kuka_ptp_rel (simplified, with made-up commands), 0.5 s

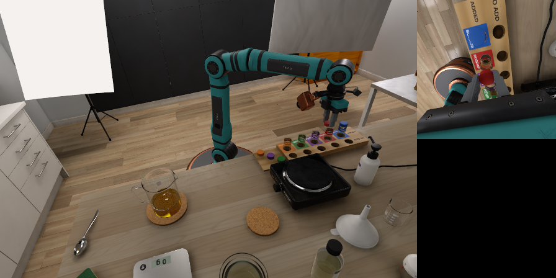R joints -40 -3 96 0 87 133, 496 361 1023, 0 -1 -100, 100 -6 0, 31. Base. Camera 1167 -327 1603, -79 17 -59, 28 95 -12

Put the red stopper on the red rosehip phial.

PTP_REL {A1 -0.36, A2 0.43, A3 -0.19, A4 0.01, A5 -0.26, A6 0.36}
GRIP(1.3)
